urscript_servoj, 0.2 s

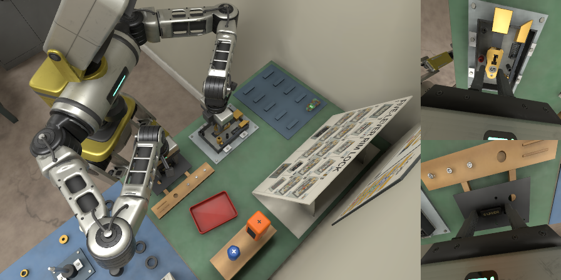R joints 96 36 -107 141 -98 78 -46, 249 -107 27, 0 0 -100, -49 -87 0, 61. L joints 83 32 -87 115 85 -92 139, 366 82 46, -1 1 -100, 83 -55 -2, 26. Torso joints 380. Base. Camera 551 -396 896, -20 43 -88, 95 31 -6
servoj([1.6752, 0.6358, -1.8692, 2.4624, -1.7074, 1.3573, -0.7973]) # right
rq_move(114) # right
servoj([1.4484, 0.5587, -1.5201, 2.0013, 1.4826, -1.6131, 2.4244]) # left
rq_move(195) # left
set_torso([0.380])
set_base([0.000, 0.000, 0.0000])

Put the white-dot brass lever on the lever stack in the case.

servoj([1.4465, 0.5585, -1.5216, 2.0011, 1.4798, -1.6116, 2.4245]) # left
rq_move(206) # left
set_base([0.000, 0.000, -0.0001])
